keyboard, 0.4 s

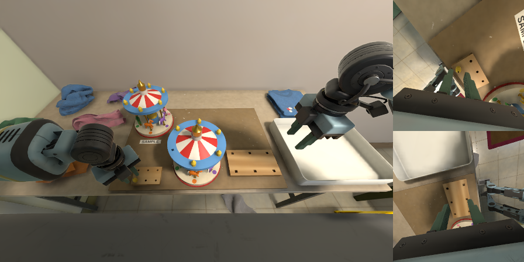R 299 320 227, 0 100 0, 1 0 -100, 43. L -232 461 163, 1 100 0, 71 0 71, 26. Base. Head 0 51. Camera 534, 0 78 62, 100 0 0

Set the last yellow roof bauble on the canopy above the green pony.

L> d1 f25 s1
